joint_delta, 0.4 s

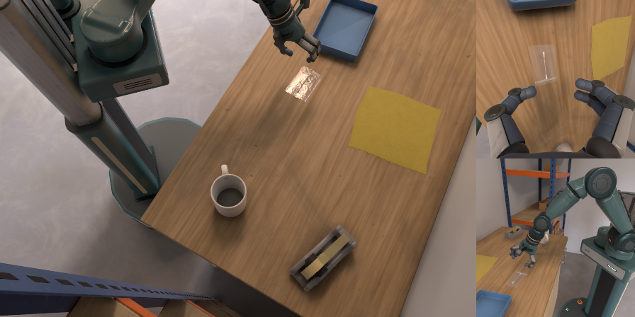R joints -52 88 28 110 4 14 11, 491 -128 109, 38 -25 -89, 55 -71 44, 50, tips 0 -33 110, 10 32 110, -10 32 111. Torso joints 749. Camera 206 -645 853, 7 37 -93, 96 -27 -3

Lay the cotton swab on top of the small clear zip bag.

done
